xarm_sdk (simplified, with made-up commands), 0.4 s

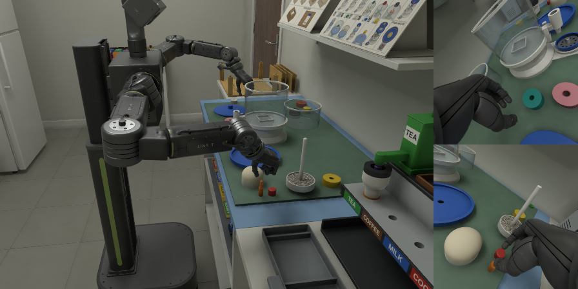R 421 -398 89, -4 25 -97, 98 19 0, 11, tips 13 23 104, 13 56 105, 5 36 63, -8 34 55, -18 33 50. L 499 264 131, 0 0 -100, -67 74 0, 20, tips 12 -23 104, 18 -56 105, 4 -55 105, -10 -56 102, -23 -58 92. Base. Camera 173 -1239 603, 12 89 -43, 99 -13 -1
right.set_servo_cartesian([420.5, -398.4, 89.2, 179.7, -14.5, 101.2])
right.set_gripper_position(112)
right.move_thumb(13.1, 22.9, 104.2)
right.move_index(12.9, 56.0, 105.4)
right.move_middle(5.4, 36.2, 62.6)
right.move_ring(-8.1, 34.3, 55.1)
right.move_little(-18.1, 33.0, 50.3)
left.set_servo_cartesian([498.8, 264.4, 130.9, -179.7, 0.1, -137.7])
left.set_gripper_position(212)
left.move_thumb(12.3, -22.7, 104.3)
left.move_index(18.1, -55.5, 105.2)
left.move_middle(3.8, -55.3, 105.4)
left.move_ring(-10.1, -56.0, 102.3)
left.move_little(-22.9, -57.9, 91.7)
base.move(0.0, 0.0, 0.0)

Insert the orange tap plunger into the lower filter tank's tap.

right.set_servo_cartesian([418.1, -403.2, 83.4, 179.9, -15.0, 99.7])
right.set_gripper_position(110)
right.move_thumb(13.1, 23.0, 104.2)
right.move_index(12.8, 55.8, 105.4)
right.move_ring(-8.1, 34.3, 54.7)
right.move_little(-17.6, 32.8, 49.8)
left.set_servo_cartesian([498.9, 264.5, 130.7, -179.7, 0.1, -137.7])
left.set_gripper_position(214)
left.move_thumb(12.8, -22.7, 104.3)
left.move_index(18.1, -55.3, 105.2)
left.move_middle(3.9, -54.4, 104.6)
left.move_ring(-10.1, -56.8, 102.9)
left.move_little(-23.0, -58.5, 91.7)
